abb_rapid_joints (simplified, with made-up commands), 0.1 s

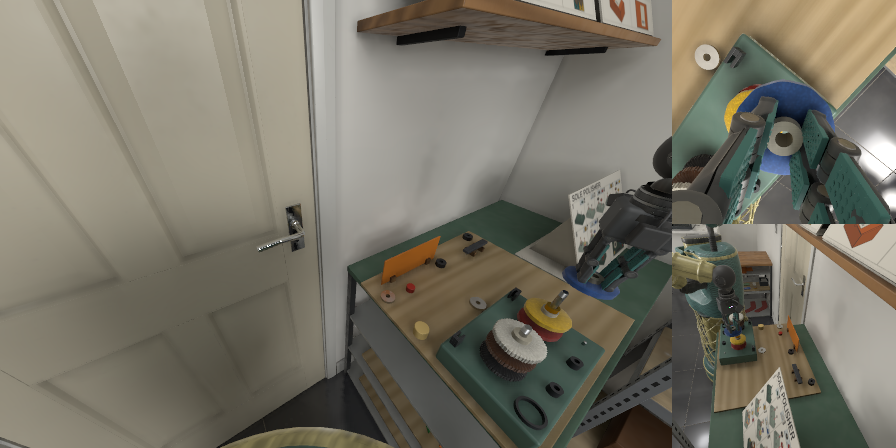R joints 145 42 46 110 -55 -77 54, 662 -217 238, 1 0 -100, -9 -100 0, 23. Torso joints 494. Camera 125 47 561, 70 45 -56, 54 -84 0
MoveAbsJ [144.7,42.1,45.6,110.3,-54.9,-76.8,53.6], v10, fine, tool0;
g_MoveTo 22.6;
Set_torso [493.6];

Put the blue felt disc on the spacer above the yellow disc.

MoveAbsJ [145.5,41.5,45.7,112.4,-54.5,-75.7,55.6], v150, fine, tool0;
g_MoveTo 0.3;
